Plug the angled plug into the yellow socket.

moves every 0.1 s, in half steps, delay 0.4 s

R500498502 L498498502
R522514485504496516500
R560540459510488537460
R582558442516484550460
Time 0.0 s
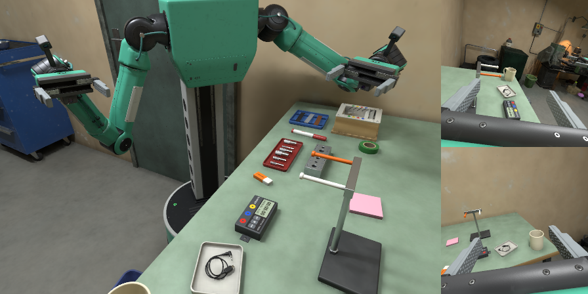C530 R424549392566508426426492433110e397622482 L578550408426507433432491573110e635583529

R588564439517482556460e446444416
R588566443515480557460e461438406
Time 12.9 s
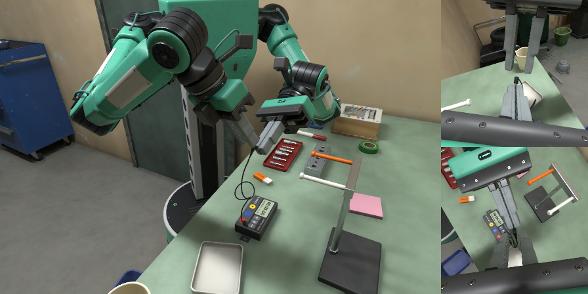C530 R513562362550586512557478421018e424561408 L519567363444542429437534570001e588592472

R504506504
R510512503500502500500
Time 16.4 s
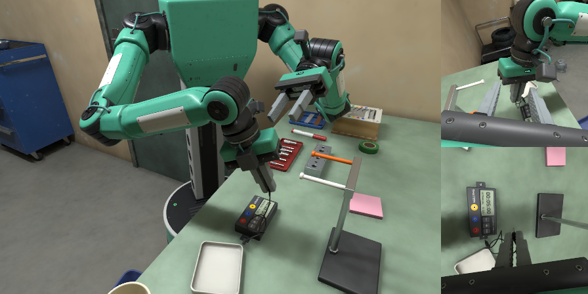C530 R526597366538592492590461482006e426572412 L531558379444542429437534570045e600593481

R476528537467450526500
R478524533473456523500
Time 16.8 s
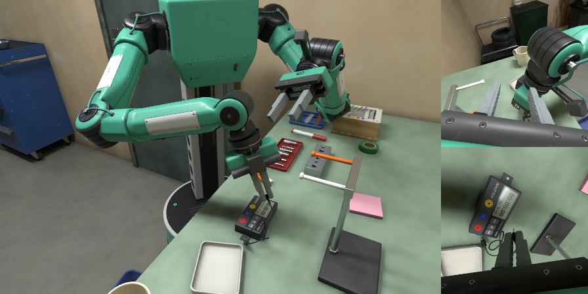C530 R523607373530593479593476527006e419572413 L531558379444542429437534570045e600593481

R493506513
R497502508500498500500
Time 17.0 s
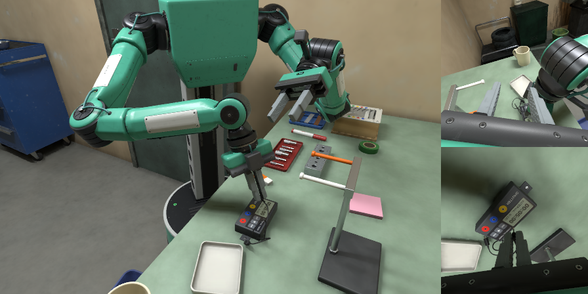C530 R521610377525593472588490546006e416571412 L531558379444542429437534570045e600593481

hold
R498500502500500500500
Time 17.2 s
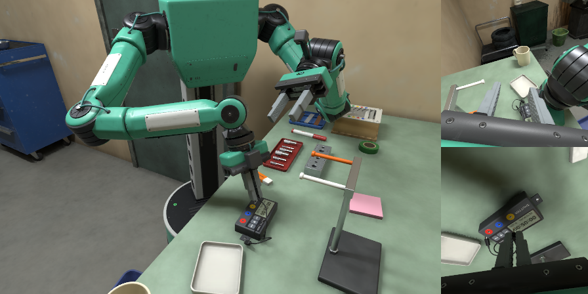C530 R519612379523592469583499556006e415571413 L531558379444542429437534570045e600593481

hold
hold
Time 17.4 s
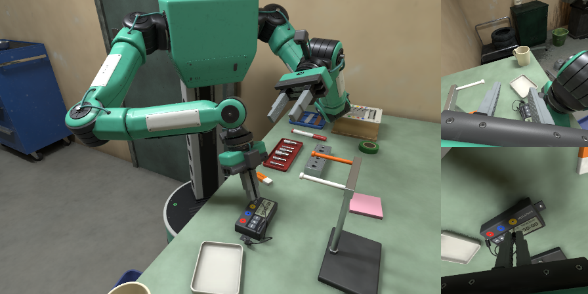C530 R518613380522592468582500557006e415572413 L531558379444542429437534570045e600593481

hold
hold
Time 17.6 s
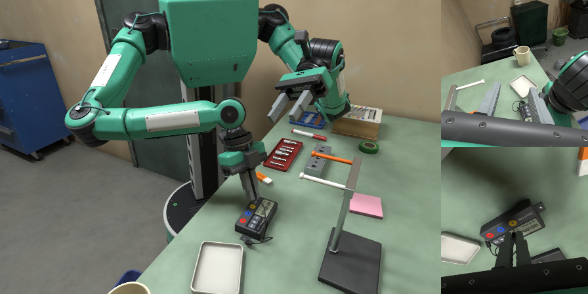C530 R518613380522592468582500558006e415572413 L531558379444542429437534570045e600593481

hold
hold
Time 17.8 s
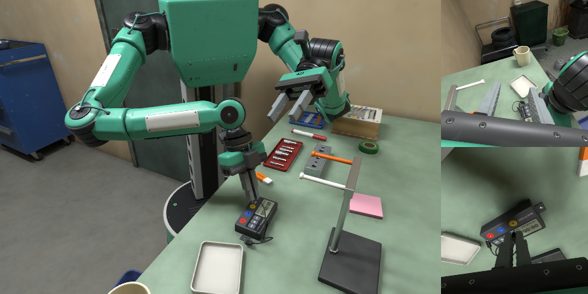C530 R518613380522592468582500558006e415572413 L531558379444542429437534570045e600593481

hold
hold
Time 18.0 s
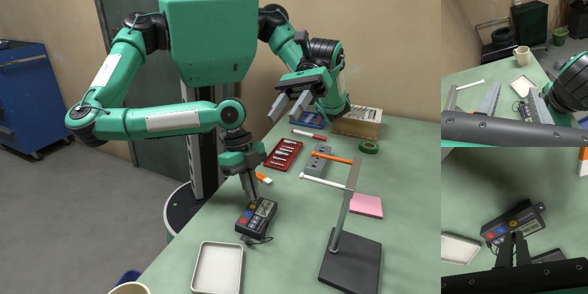C530 R518613380522592468582500558006e415572413 L531558379444542429437534570045e600593481

hold
hold
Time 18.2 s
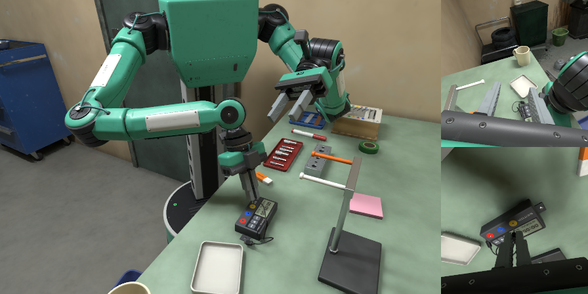C530 R518613380522592468582500558006e415572413 L531558379444542429437534570045e600593481

hold
hold
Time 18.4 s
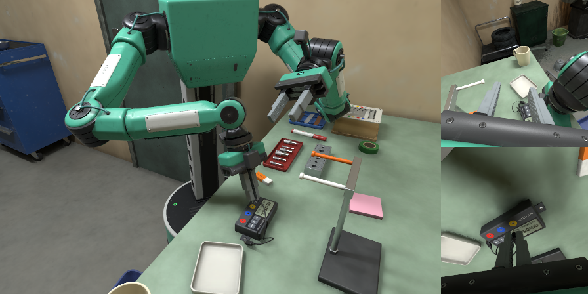C530 R518613380522592468582500558006e415572413 L531558379444542429437534570045e600593481

R500500502
R500506502
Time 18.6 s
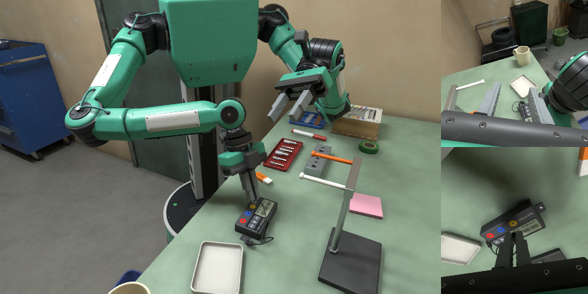C530 R518613380522592468582500558006e415572413 L531558379444542429437534570045e600593481

R500510502
R500510502
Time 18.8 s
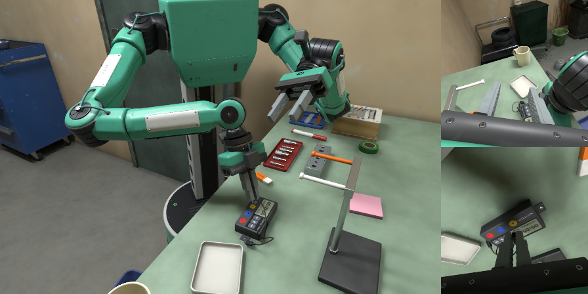C530 R518613380522592468582500558006e415572413 L531558379444542429437534570045e600593481

R500510502
R500508502
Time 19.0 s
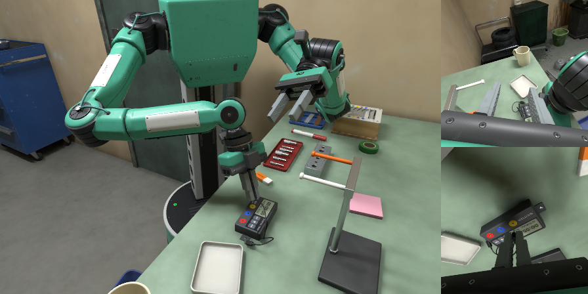C530 R518613380522592468582500558006e415572413 L531558379444542429437534570045e600593481

R498508502
R500510502
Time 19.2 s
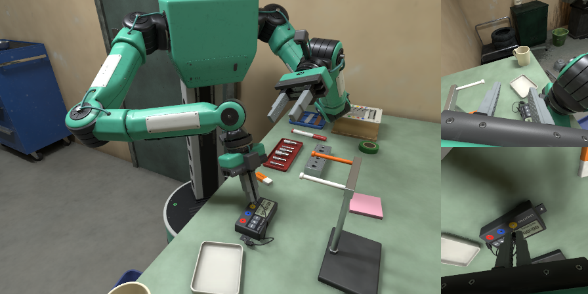C530 R518615380522592468582500558006e415573413 L531558379444542429437534570045e600593481

R500514502
R500514502
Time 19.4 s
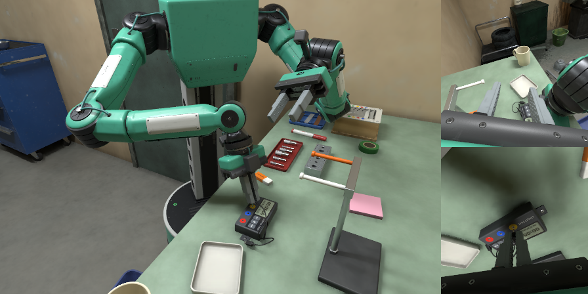C530 R518616380522592468582500557006e415573414 L531558379444542429437534570045e600593481

R500516502
R500516502
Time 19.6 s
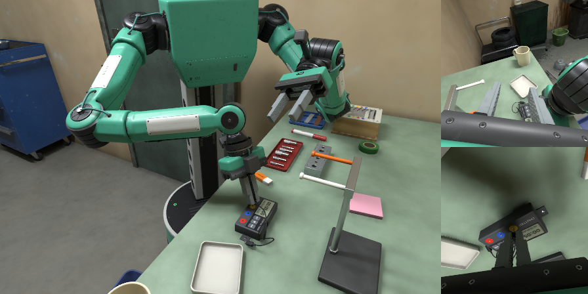C530 R518617380522592468582500558006e415574414 L531558379444542429437534570045e600593481

R500510502
hold
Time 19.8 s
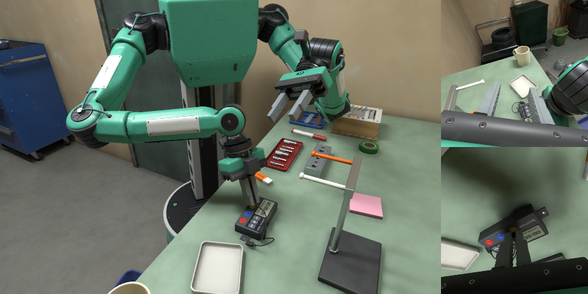C530 R518618380522592468582500557006e415574414 L531558379444542429437534570045e600593481

hold
hold
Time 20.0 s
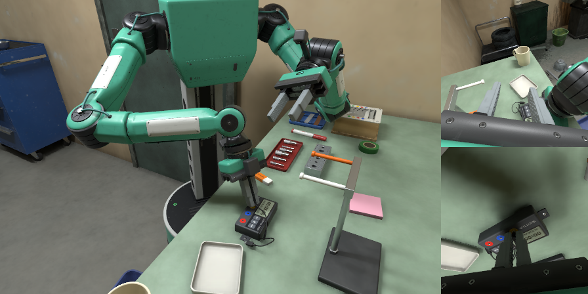C530 R518619380522592468582500557006e415574414 L531558379444542429437534570045e600593481

R500506502502500500514
hold
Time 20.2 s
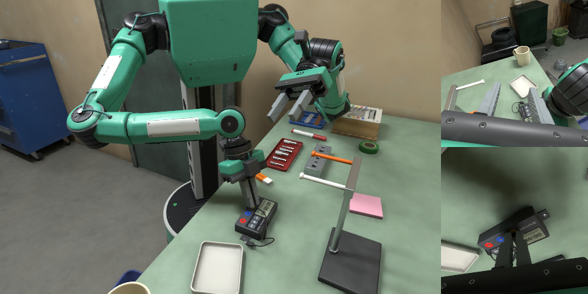C530 R518619380522592468582500557006e415574414 L531558379444542429437534570045e600593481

hold
hold
R498498502
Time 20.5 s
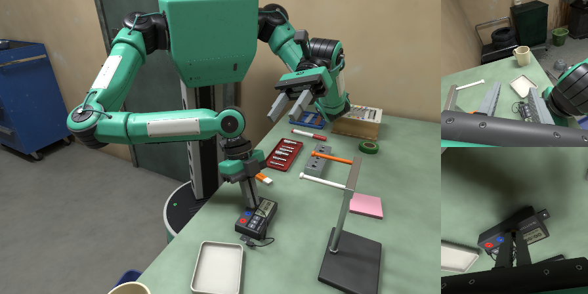C530 R518619380522592468582500557006e415574414 L531558379444542429437534570045e600593481

R498488502
R498472502
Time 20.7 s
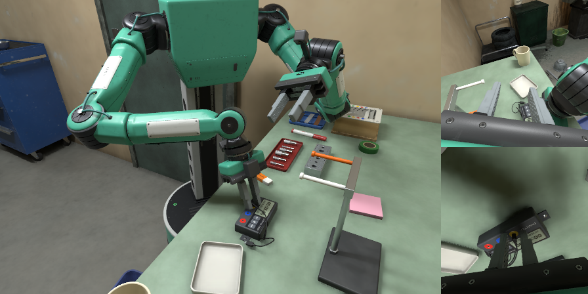C530 R518619380522592469582500557020e415574414 L531558379444542429437534570045e600593481

R495446509
R488424518
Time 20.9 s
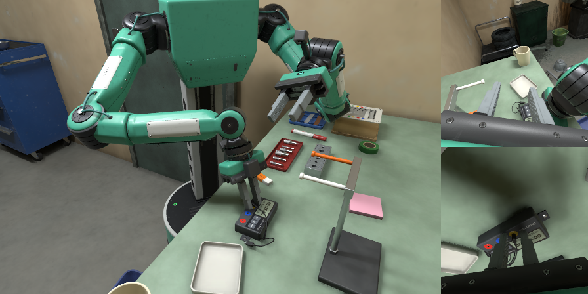C530 R518619380522592469582500557020e415574414 L531558379444542429437534570045e600593481

R483412526
R479410531e491468489
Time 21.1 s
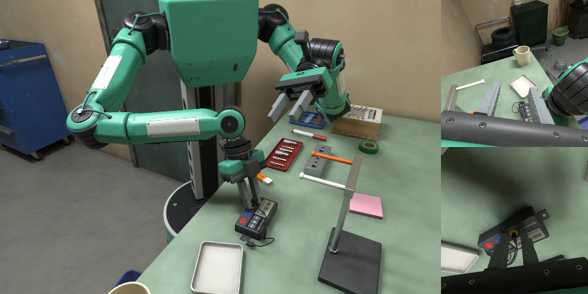C530 R518617380523592469582499557020e414573414 L531558379444542429437534570045e600593481

R483432526e495482495
R490456515e500486496
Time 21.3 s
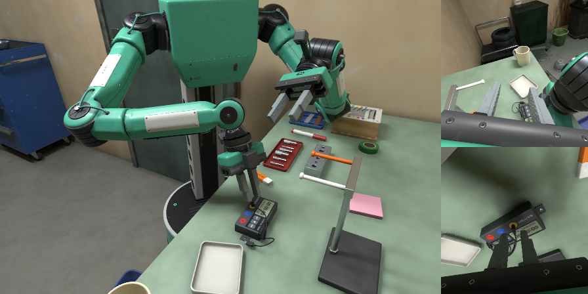C530 R517609382523592469582500558020e413570412 L531558379444542429437534570045e600593481

R495480509500500502500
hold
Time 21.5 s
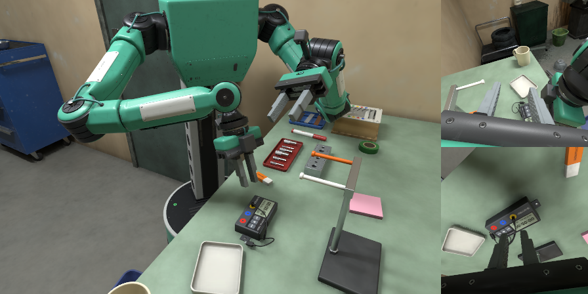C530 R515600385523592469582499557020e412566411 L531558379444542429437534570045e600593481

hold
hold
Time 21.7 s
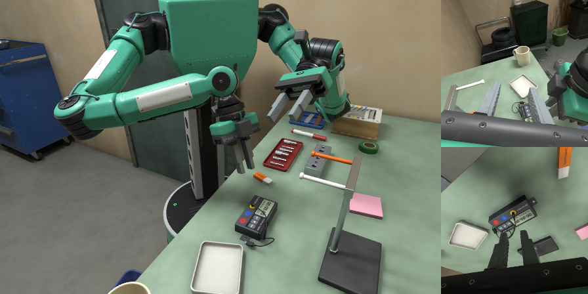C530 R514595387523592469582499558020e411565411 L531558379444542429437534570045e600593481

hold
hold
